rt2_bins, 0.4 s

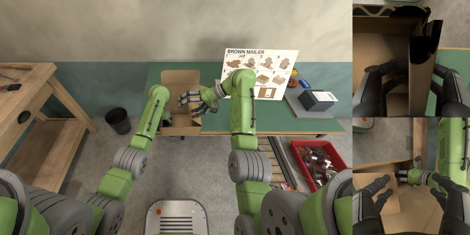R 521 -54 194, -1 76 -65, 0 65 76, 88, tips 19 -52 146, 18 52 147, -18 52 147, -18 -52 147. L 556 81 0, 1 2 -100, -1 100 2, 5, tips 18 11 129, 18 -9 129, -18 -9 129, -18 12 129. Base. Head 0 54. Camera 104 -1 701, 58 0 -81, 0 -100 0

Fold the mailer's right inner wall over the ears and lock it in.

0 129 134 123 128 128 128 77 128 128 128 128 128 128 128 128 128 128 128 128 128 128 128 128 128 128 255 128 128 128 128 128 128 128 128 128 128 128 128 128 128 128 128 128
